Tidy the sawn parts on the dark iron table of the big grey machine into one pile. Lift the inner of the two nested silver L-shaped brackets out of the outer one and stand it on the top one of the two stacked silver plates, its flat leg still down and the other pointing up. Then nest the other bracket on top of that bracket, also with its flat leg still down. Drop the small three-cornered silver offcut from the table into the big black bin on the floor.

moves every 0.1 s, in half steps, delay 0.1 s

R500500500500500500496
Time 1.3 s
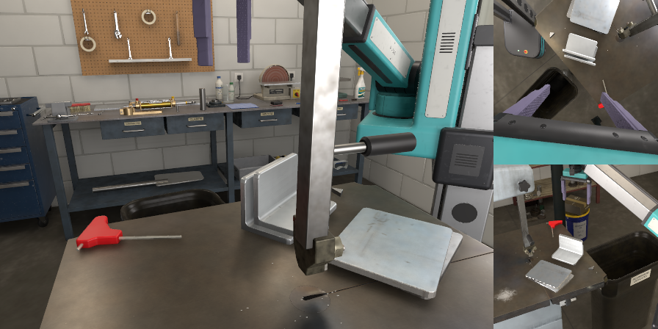C519 R488504415500600500455500411128e504444431

R503506500502494504500
R508516496505484510485
R515530494507470516500
R522540492508456522482
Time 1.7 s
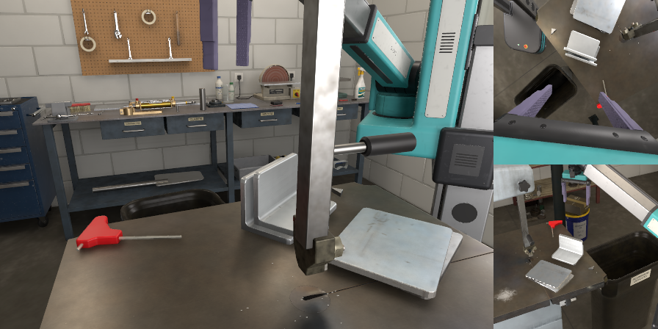C519 R489507414495600502462500407113e507446430

R526546491505448525500
R530548486502444523484
R531550485500442518500
R533550483500440513482
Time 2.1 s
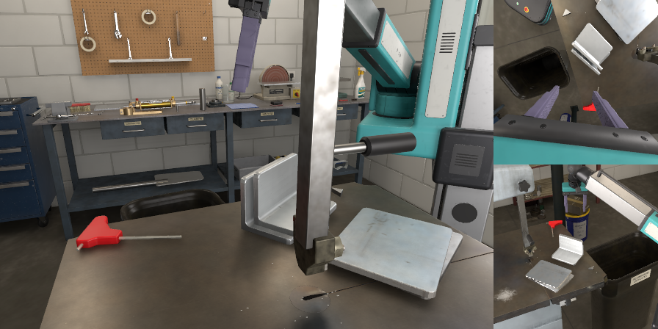C519 R494515412480598501494500400084e523456430

R535550483499440510500
R538548483498438506481
R540546484499438502500
R538546485503438497484
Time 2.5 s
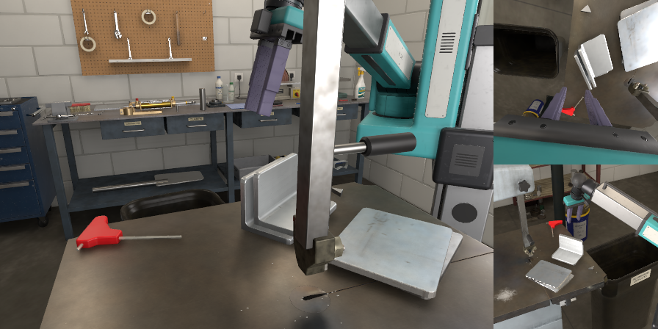C519 R502526409474596490538500407046e534467435

R537544484504442495500
R534540487504446493493
R529530490505458494500
R519520495505470494500
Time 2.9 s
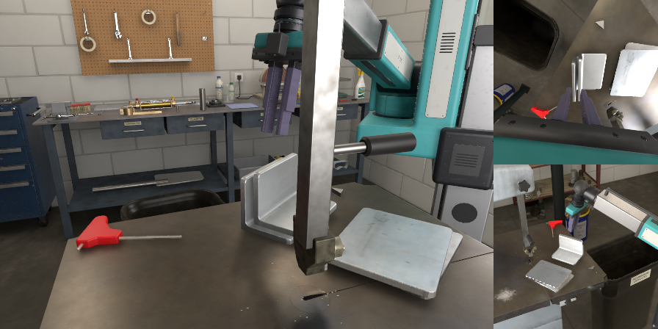C519 R510536405485597482576500435023e536475437

R511510496503484497500
R504504498501494498500
hold
hold
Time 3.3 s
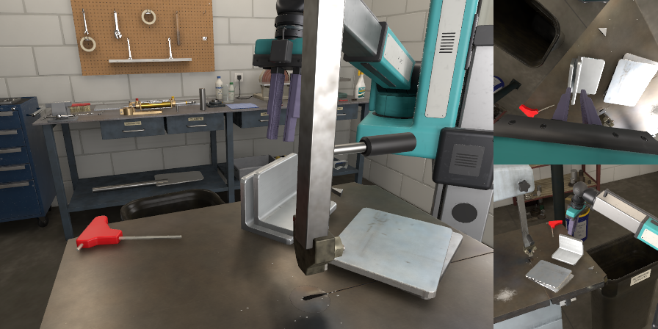C519 R512538405488598483582500443023e536477436

hold
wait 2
R497514497
R497530495
R496540492
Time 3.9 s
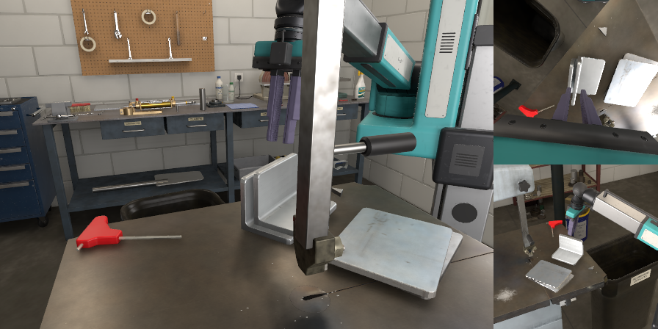C519 R512540404488598483582500443023e535477435

R498538490
R498532493
R498524496
R504514495
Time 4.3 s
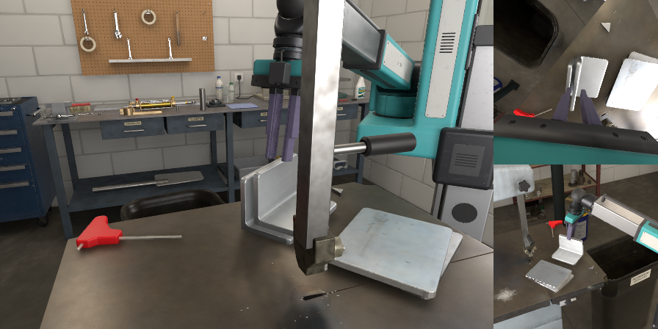C519 R512548403488598483582500443023e535484434

R511504493
R511500493
R511500493
R507508495
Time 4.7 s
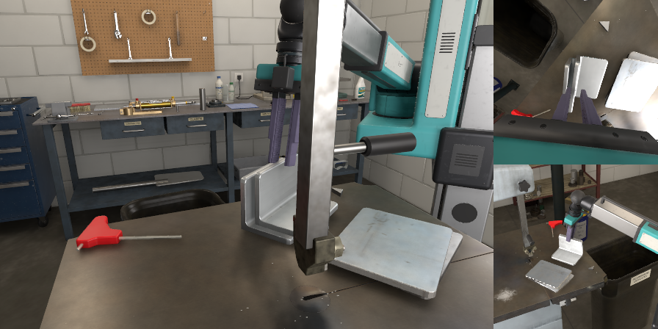C519 R513549402488598483582500443023e536486433

R504514498
R501516498
R501514498
hold
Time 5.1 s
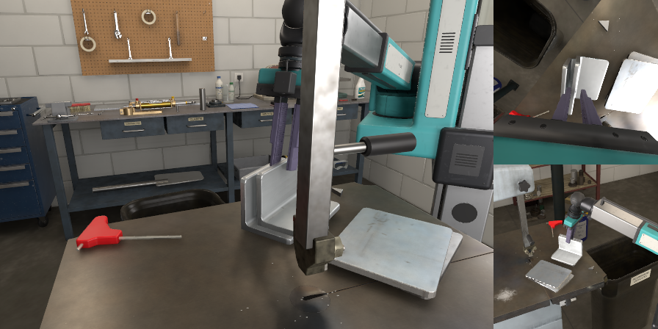C519 R514551401488598483582500443023e537488432

hold
hold
R500502500500498500477
hold
R500500500
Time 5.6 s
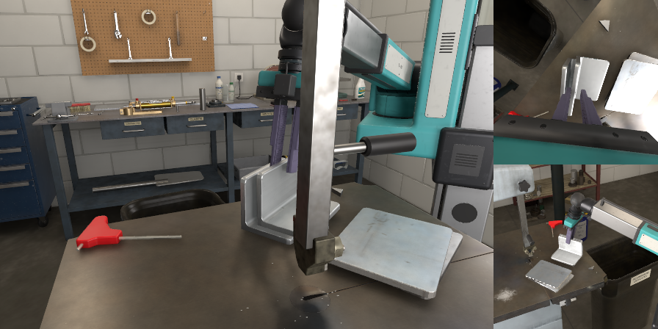C519 R514552401488598483582500443023e537489433

hold
hold
hold
R500488500
R503466497
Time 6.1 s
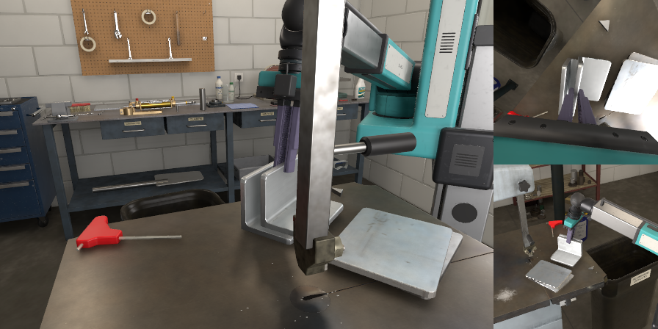C519 R514552401488598483583500444010e537489433

R521454484
R552462466498502499500
R576476447
R587488437498502499500
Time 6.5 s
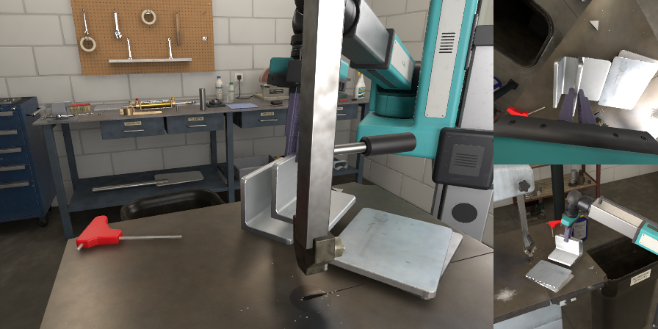C519 R521546396488598484582501443011e541483429

R586494439
R580498445
R568498453
R550498466
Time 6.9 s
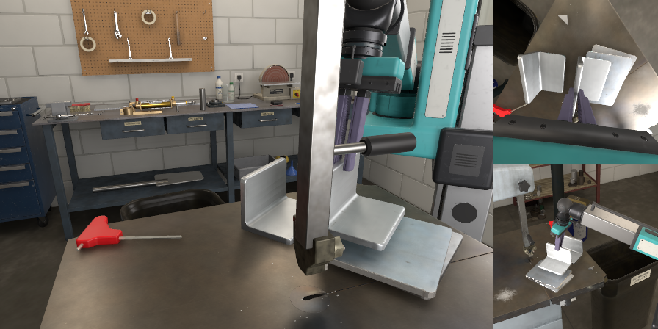C519 R538546383487598484582501442011e557483418

R528496482498502499500
hold
R502494501498500499500
hold
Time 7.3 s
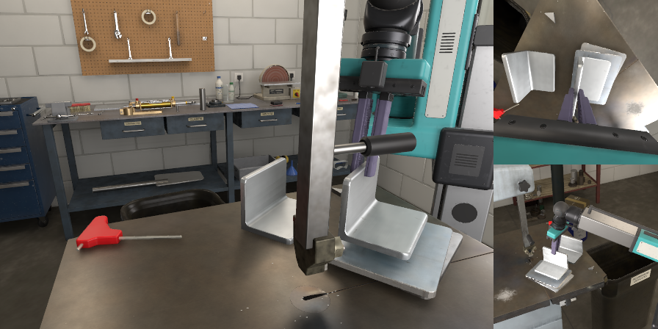C519 R543546380487598484581501441011e563483413

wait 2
R500494500498500499500
R502498501
R502508501
R502512501
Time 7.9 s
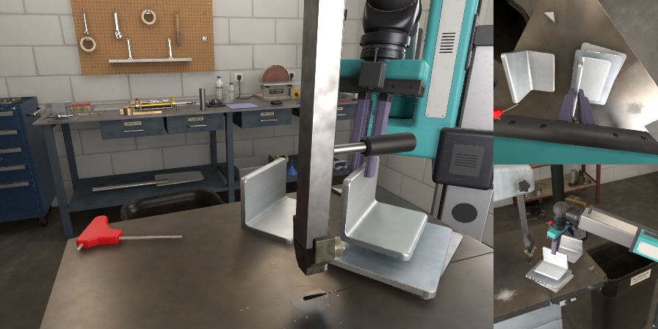C519 R543547380488598483581500442011e562484413

R500510500
R500510500500500500512
hold
hold
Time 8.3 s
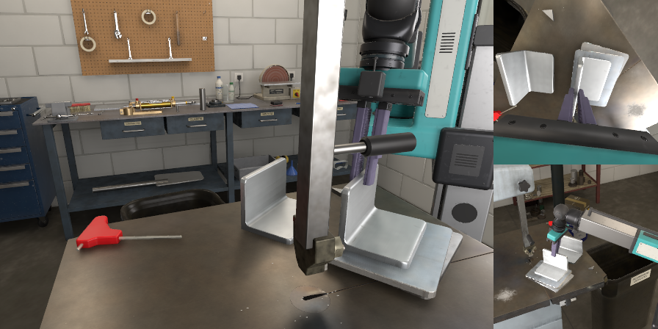C519 R543550379488598483581500442011e562487413

hold
hold
R500500503
R499492502
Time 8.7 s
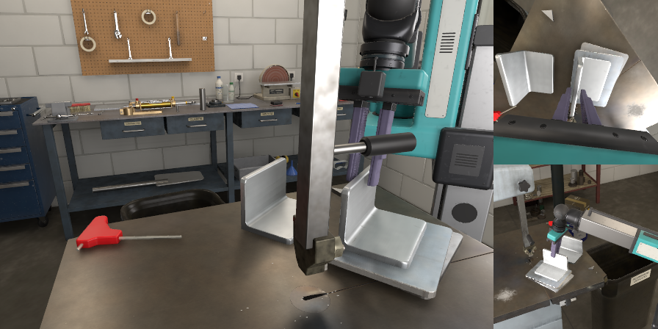C519 R543550380488598483581500442023e562487413

R499476502
R500460500
R500450500
R488454508
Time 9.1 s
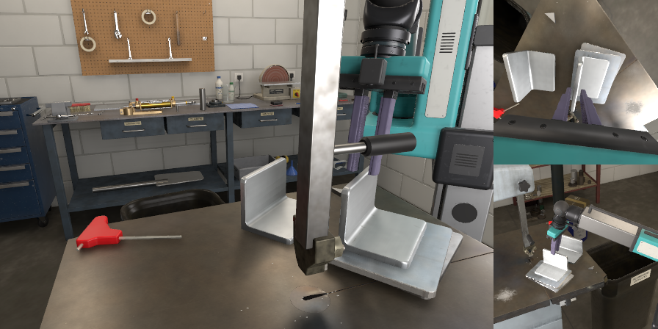C519 R543544380488598483581500442023e562483413

R468468523
R444486539
R424500553498498499500
R413506560
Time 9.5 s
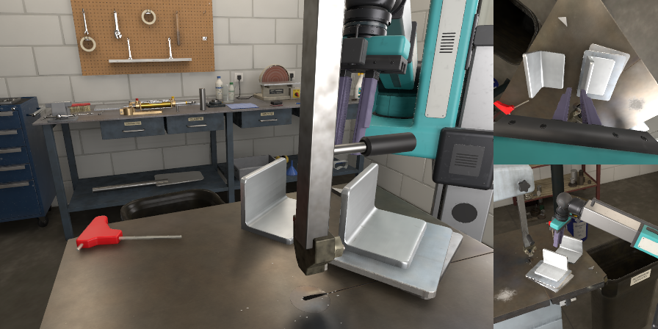C519 R535538385488598483581500442023e557477417

R407508563
R410508560
R415506557502498501500
R432504547
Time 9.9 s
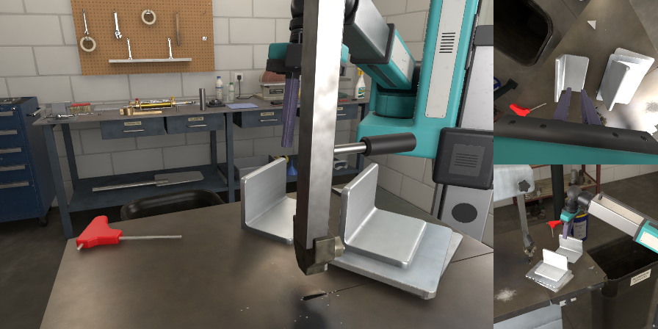C519 R516540398489598482582499443023e540478429

R450504534
R470502520
R487500510
hold
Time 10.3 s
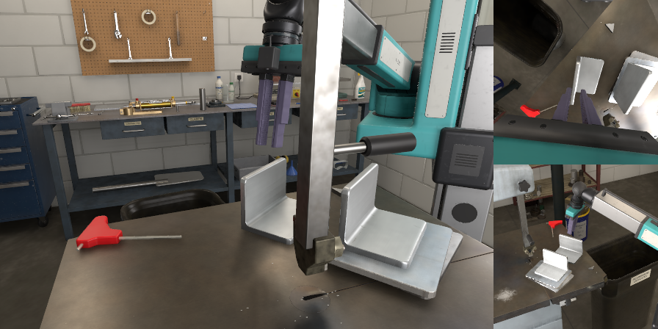C519 R507541405489598483582500443023e531479435

hold
hold
hold
R495520496
R494540492
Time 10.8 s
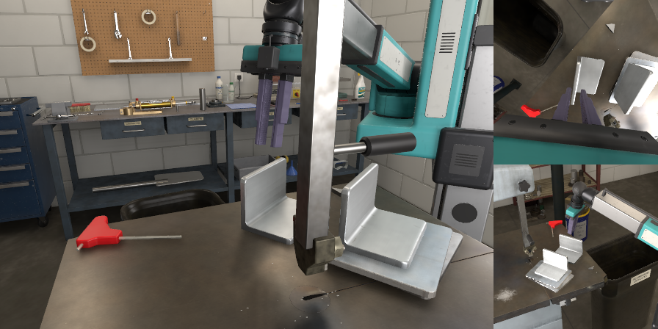C519 R507541405488598483582500443023e531479435

R494550492
R497548495
R498540499
R498532499
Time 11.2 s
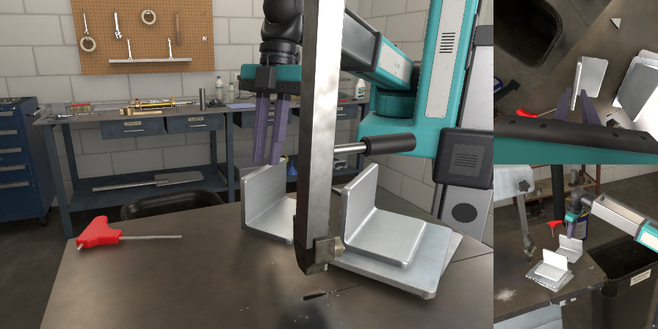C519 R506550403488598483582500443023e530487434

R498518499
R500506500
hold
R499500502500500500477
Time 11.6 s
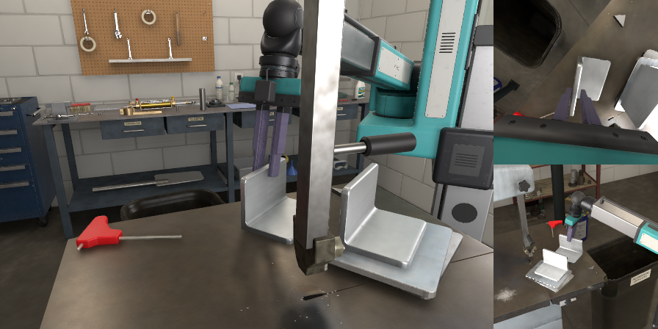C519 R506554403488598483582500443023e530491434

hold
hold
hold
hold
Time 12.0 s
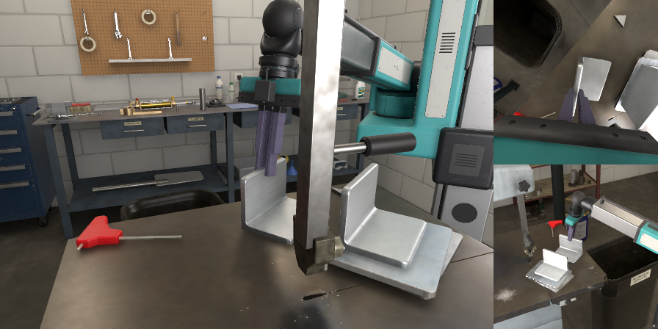C519 R505554403488598483582500443010e529491434

hold
R503486500
R507464501
R513432503
R520400507
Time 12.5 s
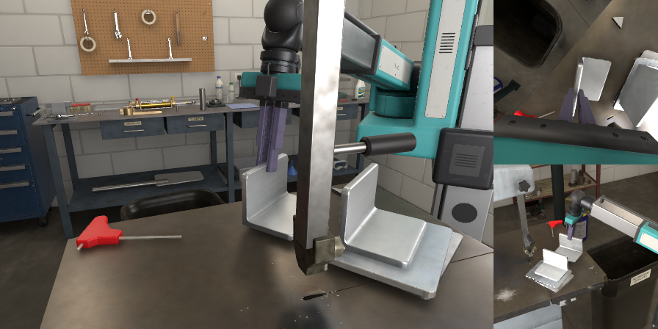C519 R506551403488598484582501443011e530489434

R528386508
R531386503
R545400493
R563418478
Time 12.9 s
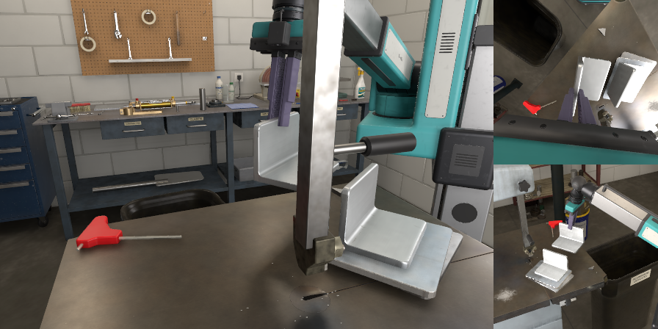C519 R511531404488598484582501443011e534470434

R582444459
R590470445
R593488440498502499500
R593494440
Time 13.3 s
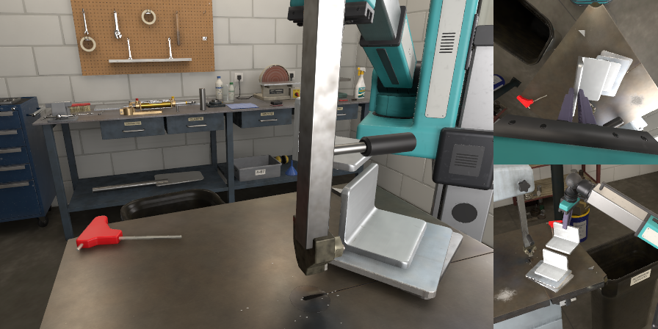C519 R529519395487598484582501443011e548460427

R594494438
R594494438
R579512446
R553546459498502499500
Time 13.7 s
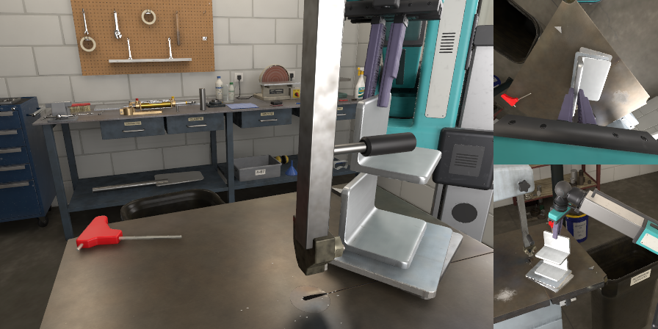C519 R549520381487598484582501442011e565460416

R519574474
R489584488
R477574496
R479552498
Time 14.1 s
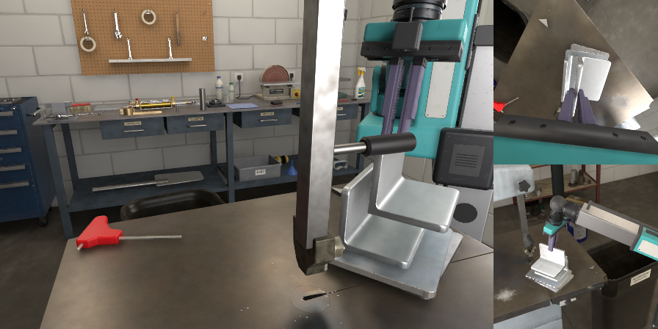C519 R551536376487598484581501441011e570472410

R487526497
hold
hold
hold
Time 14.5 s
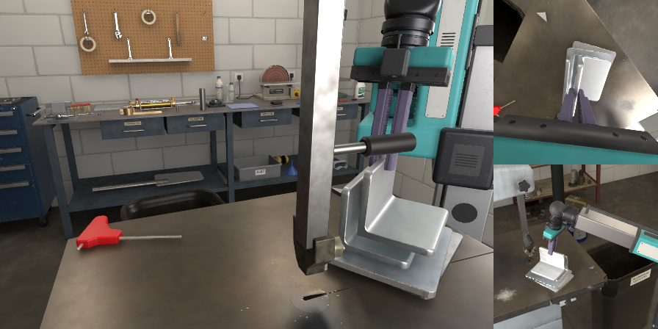C519 R549542375487598484581501441011e567480409

hold
R500494500498500499500
R500492503
hold
hold
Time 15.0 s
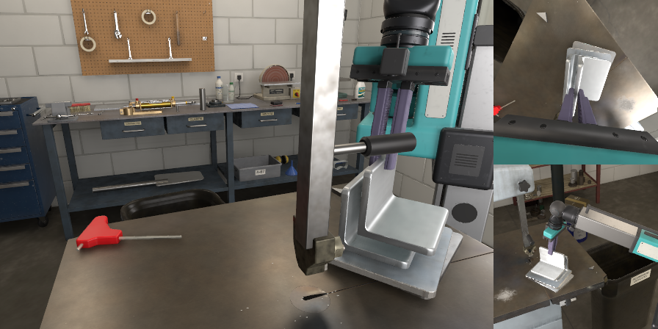C519 R549542375487598483581500441011e567480409

hold
R499506502
R497518503
R496522505
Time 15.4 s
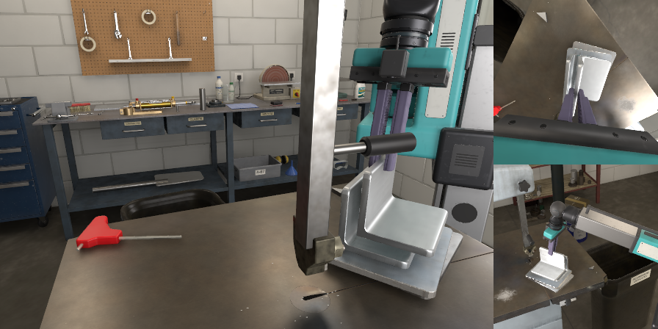C519 R549542376487598483581500441011e567480410

R496520505498500499510
R499508504498500499504
R500496503
R500482500
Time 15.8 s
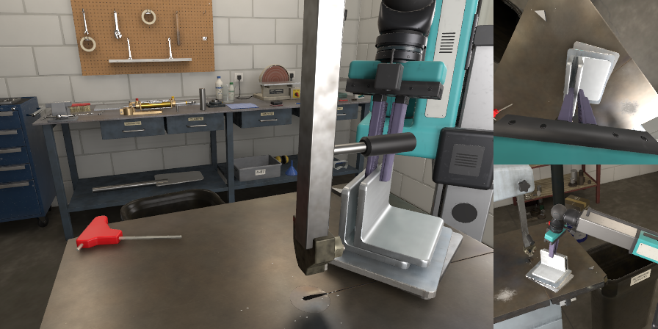C519 R548547376488598483581500441011e566484411

R500464500
R499454502
R499452504500498500503
R500460518500490500500
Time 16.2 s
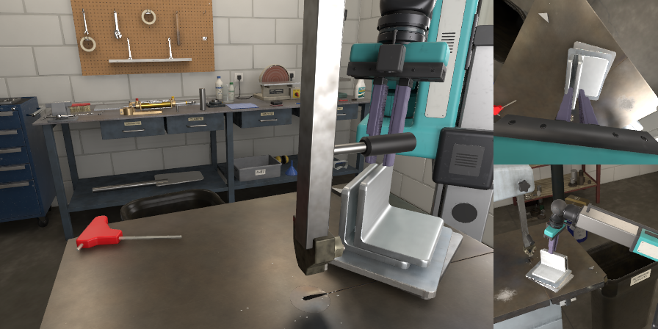C519 R548539376488598483581500442015e566479411

R502474538500482500508
R501488558501472498500
R500496571501466498506
R501502574502464501500
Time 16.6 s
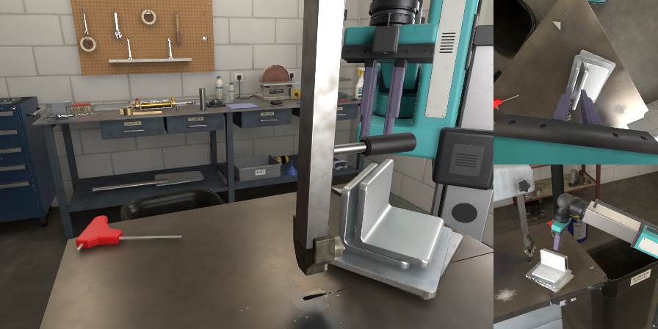C519 R548534385491598481589500455029e565474418

R501508574503462500505
R502516569504462498500
R500524568507464498506
R501534564508464499500
